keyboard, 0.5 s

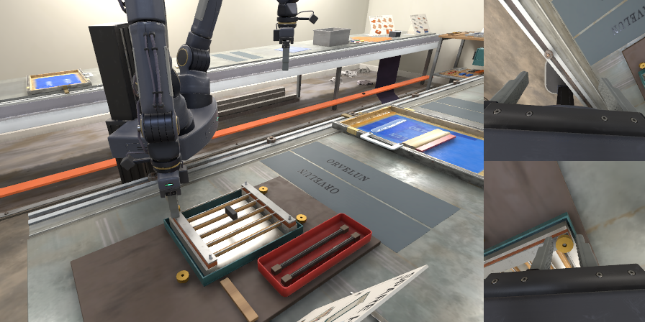R -187 469 618, 0 100 0, -24 0 97, 35. L 150 213 1111, 0 100 0, -13 0 -99, 110. Base. Camera 544, -1 48 88, 100 3 0

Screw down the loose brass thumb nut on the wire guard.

R> w1 q62
